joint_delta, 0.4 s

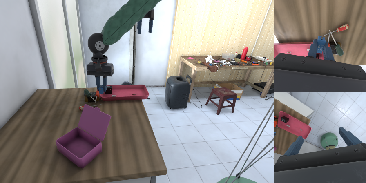R joints 101 12 -113 74 -74 73 -122, 903 72 335, 0 0 -100, 0 -100 0, 110. L joints 96 -11 135 76 70 50 65, 873 472 101, -1 0 -100, 86 51 -1, 19. Torso joints 943. Camera 350 925 434, 51 -73 -45, -81 -59 4

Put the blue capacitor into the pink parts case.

R499501501500499501500500 L465561444453531541353481
